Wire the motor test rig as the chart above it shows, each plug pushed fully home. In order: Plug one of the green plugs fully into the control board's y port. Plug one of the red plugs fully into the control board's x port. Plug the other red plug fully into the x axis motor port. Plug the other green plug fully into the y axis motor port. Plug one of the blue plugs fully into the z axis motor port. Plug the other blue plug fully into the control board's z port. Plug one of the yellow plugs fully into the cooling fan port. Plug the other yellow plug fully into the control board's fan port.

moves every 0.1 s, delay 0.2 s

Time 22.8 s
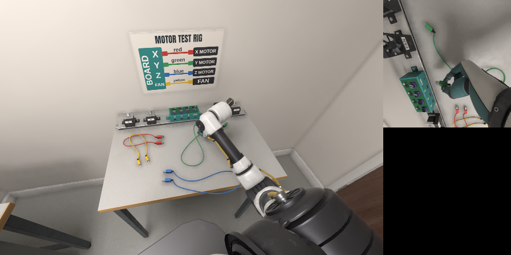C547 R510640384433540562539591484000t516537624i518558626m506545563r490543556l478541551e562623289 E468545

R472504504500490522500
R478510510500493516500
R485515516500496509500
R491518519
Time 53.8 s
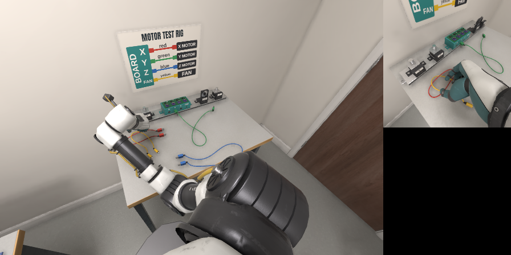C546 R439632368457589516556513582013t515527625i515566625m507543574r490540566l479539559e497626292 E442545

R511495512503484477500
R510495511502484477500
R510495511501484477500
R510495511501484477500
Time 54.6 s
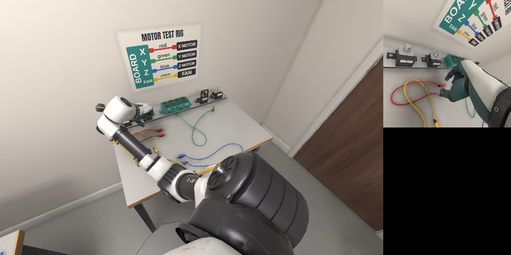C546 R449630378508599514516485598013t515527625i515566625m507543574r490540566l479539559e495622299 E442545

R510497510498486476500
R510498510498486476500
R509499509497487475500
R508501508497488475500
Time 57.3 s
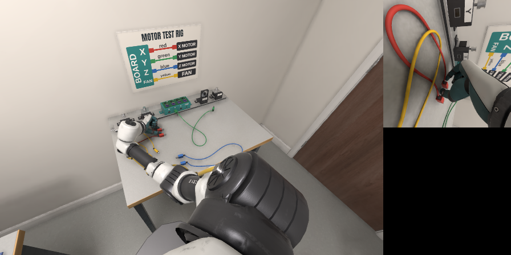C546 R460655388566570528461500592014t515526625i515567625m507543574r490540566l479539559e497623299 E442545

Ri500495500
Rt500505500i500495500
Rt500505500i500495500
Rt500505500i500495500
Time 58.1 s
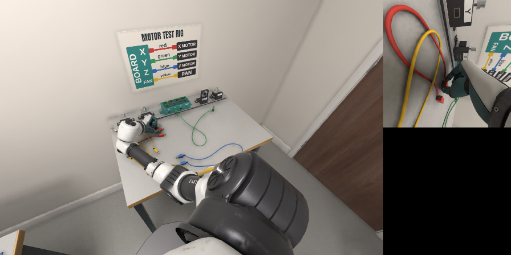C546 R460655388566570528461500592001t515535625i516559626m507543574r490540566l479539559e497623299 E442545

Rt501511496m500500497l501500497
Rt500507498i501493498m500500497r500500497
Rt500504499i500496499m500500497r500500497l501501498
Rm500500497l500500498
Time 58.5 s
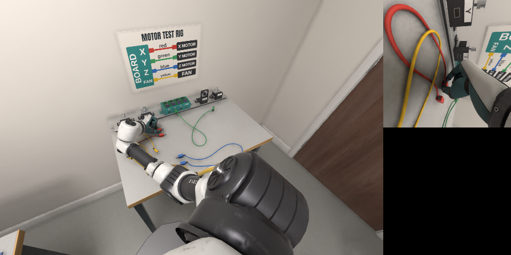C546 R460655388566570528461500592000t515536624i516558625m507543571r490540563l479539557e497623299 E442545

Rm500500497r500501498l500501498
R500497498t501506498i501495498
R500493498t501507498i501494498l500501499
R500487499m500501498r500501498l500500499
R501481500i501493498l500500499
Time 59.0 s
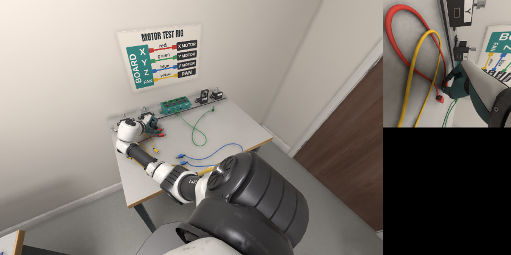C546 R460655388566570528461500592000t515536624i516559625m507544567r490541560l479541554e497623299 E442545

R503477500500499499500l500500499
R504480501497496493500
R505486501494491488500
R505491501492487483500
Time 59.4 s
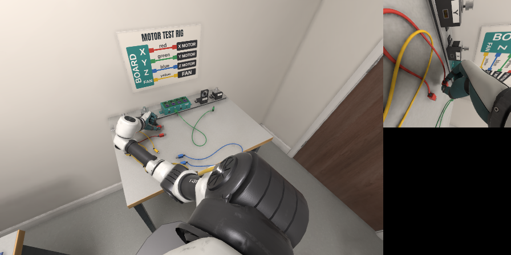C546 R461648389566569529459501591001t515536624i516559625m507545565r490542558l478541553e497623299 E442545

R505494501491485480500
R504494501490484479500
R505495501489484479500
R506495500489483479500
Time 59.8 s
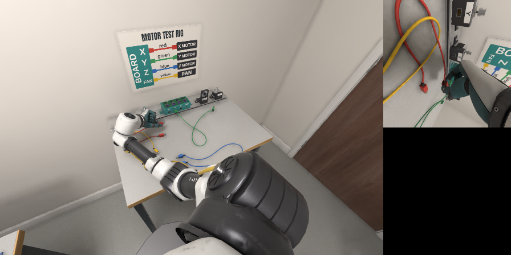C546 R463645390576555534447522582001t515536624i516559625m507545565r490542558l478541553e496622301 E442545

R507495500490483480500
R507495500490483480500
R507495501490483480500
R508495501489482480500
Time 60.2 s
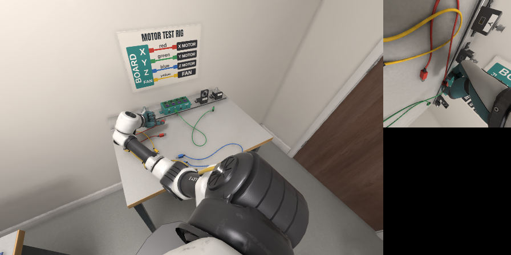C546 R465643391580539546440548564001t515536624i516559625m507545565r490542558l478541553e496621301 E442545

R508495501490482480500
R508494500490482480500
R508494500490482480500
R509494501490482481500
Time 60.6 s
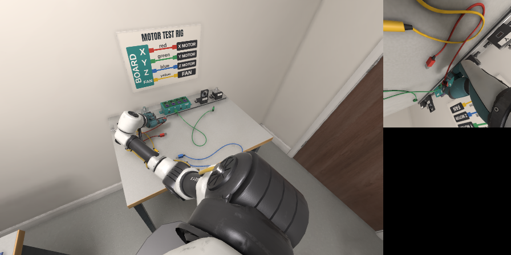C546 R468641392576524561444572542001t515536624i516559625m507545565r490542558l478541553e498622301 E442545

R509495501490482481500
R509495501491481481500
R508495501491481481500
R508496501491481480500
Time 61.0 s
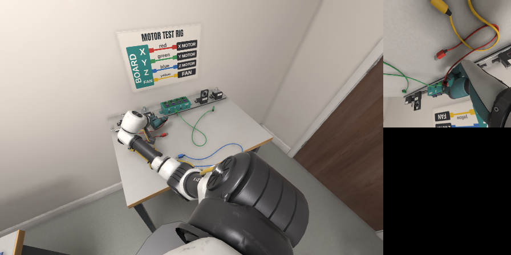C546 R471640394564514576459589518001t515536624i516559625m507545565r490542558l478541553e502623302 E442545

R507496501491481480500
R506496501491480481500
R506497502491481482500
R505500506492484485500
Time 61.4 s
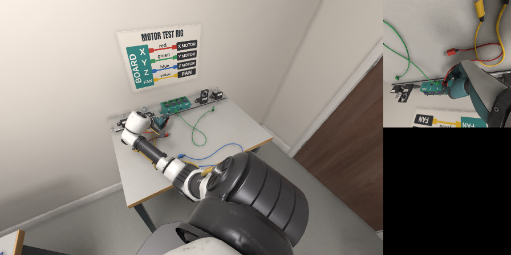C546 R473638395547509588479598501001t515536624i516559625m507545565r490542558l478541553e506625301 E442545

R504503511494488488500
R499510515497493493500
R495514516
R493515515
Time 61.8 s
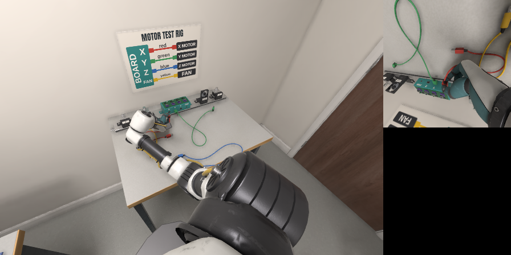C546 R474639398529510595501599489001t515536624i516559625m507545565r490542558l478541553e510625303 E442545

R493511511t501508497i501492497m500500499r499501499l500501499
R496506506t501507498i501493498m500500498
Rm500500499
hold
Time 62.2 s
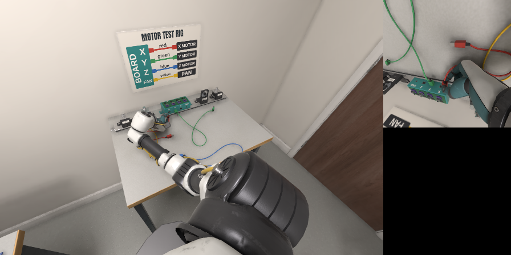C546 R471646405527510596504599488001t515536624i516559625m507545565r490542558l478541552e506622305 E442545

hold
hold
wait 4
R508501504501497503500
R516504510502494505500
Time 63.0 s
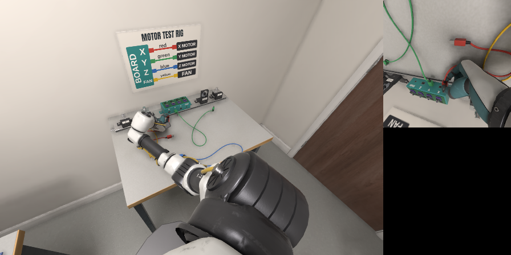C546 R471646405527511596504599488001t515536624i516559625m507545564r490543557l478542552e505622305 E442545

R517505513502494505500i501492498
R510503510502496503500i501493498
R503500505
hold
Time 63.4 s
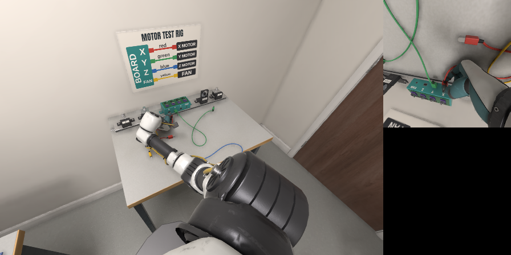C546 R475648409520510597499599490001t515536624i516559626m507545564r490543557l478542552e512623307 E442545

hold
R500498499
hold
hold
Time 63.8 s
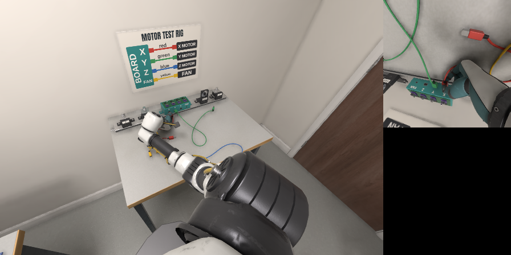C546 R476648410519509598499600491001t515536624i516559626m507545564r490543557l478542552e514623307 E442545

hold
hold
hold
R500498500
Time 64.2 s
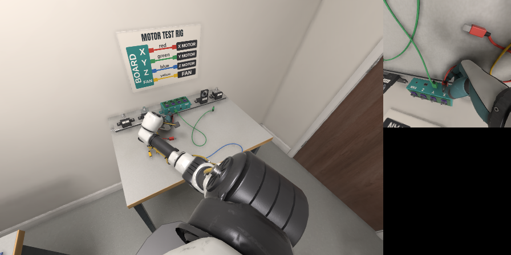C546 R476648410519509598499600491001t515536624i516559626m507545564r490543557l478542552e514623308 E442545

R499498502
R499498503i501492497
R498498503
R498498503
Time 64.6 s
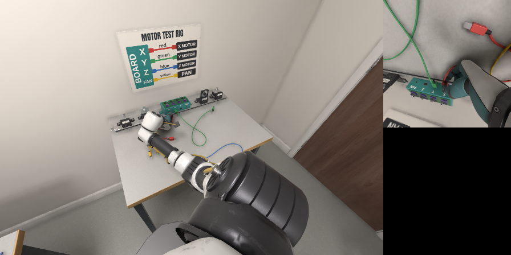C546 R475648411519509598499600491001t515536624i516559626m507545564r490543557l478542552e513622308 E442545

R498498503
R498498502
R498498502
hold
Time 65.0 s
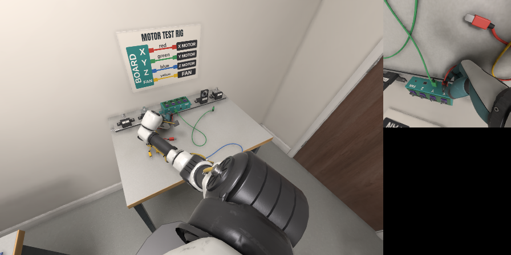C546 R475649413519509598499600491001t515536624i516559625m507545564r490543557l478542552e511621309 E442545

Rt500509497i501491497m500500499r500500499
R500497501t501511497i502489497
Rt501513496i502487496l500500499
Rt501514495i503485495r500501499
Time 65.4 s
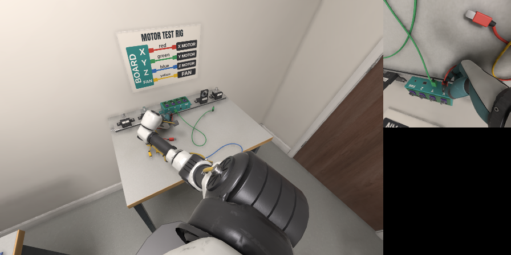C546 R474649413519510598499600490001t516536624i516559625m507545564r490543557l478542552e510621309 E442545

Rt501516495i503484494
R499497501t501519493i503481492
R498497501500499499500i502480492
R498498502500499498500
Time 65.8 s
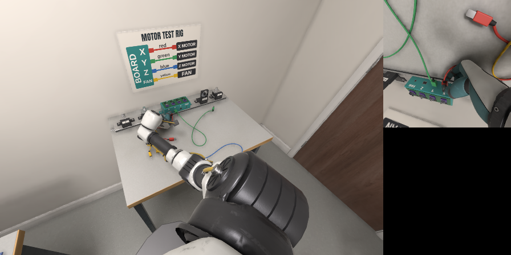C546 R474649413519510598499600490000t516537624i517559626m507545563r490543556l478542551e511621309 E442545

R497497503500500498500
R497497503500500498500
R497498503499500498500
hold
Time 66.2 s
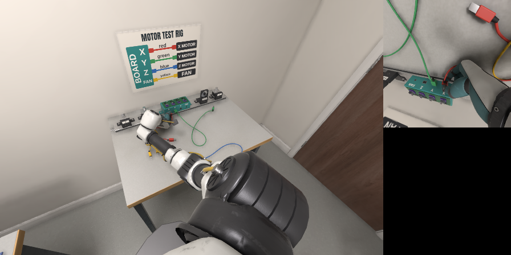C546 R474649414520510598501599490000t515537624i516558625m507545563r490543556l478542551e509621310 E442545

R498497502500500499500
R498497502
hold
hold
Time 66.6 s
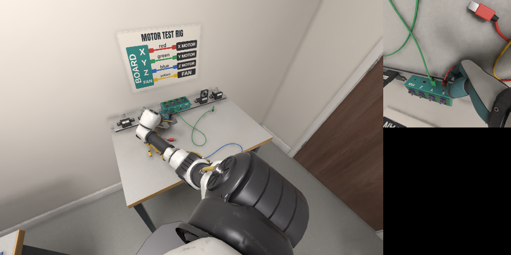C546 R473649414520510597503599489000t516537624i516558625m507545563r490543556l478542551e507620310 E442545

R499497501
R500497499t501519493
Rt501513495i503486494m500500502r500499502l501500501
R500498500t500501499i501497498m499499507r500499504l501499503
Rt499493500i499505500m499499506r500496507l501497506
Rt499492500i499505500m499499508r500498508l501498507
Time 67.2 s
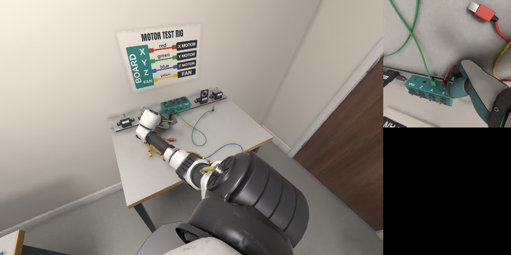C546 R474649414520510597503599489000t516537624i516559625m507545563r490543556l478542551e508620310 E442545

Rt499492501i499505501
Rt499497500l500500502
Ri500501500m500500502r500500501l500500501
R501498498500500501500t500501500i500499500
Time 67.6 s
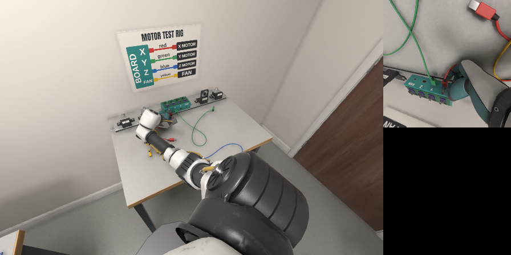C546 R474649414520510598503599489009t515530624i515564625m506543572r490540565l479539558e508620310 E442545

R503498495498501507500
R505498491495502513500
R507498489494503517500
R506499489493503517500
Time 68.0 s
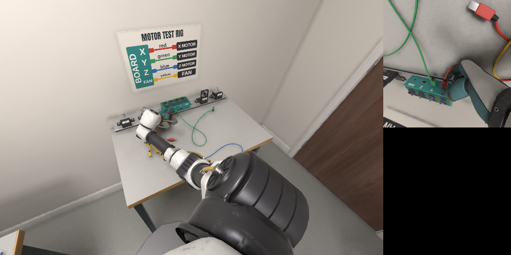C546 R474649414520510597502599489010t515529624i515565626m506543574r490540566l478539559e509620310 E442545

R504498493494503517500i499500499
R502497496493503518500
R501496498493503518500
R501496499493502518500
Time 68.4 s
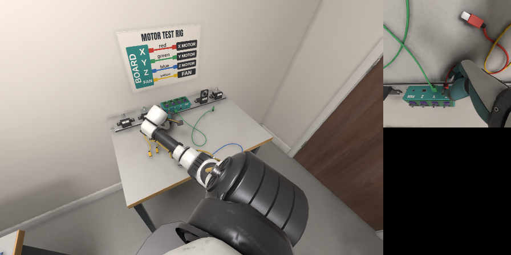C546 R476649411520523595480596481009t515530624i515564626m506543574r490540566l479539559e519621311 E442545

R501496500494502517500
R501496500494503516500
R501497499496502511500
hold
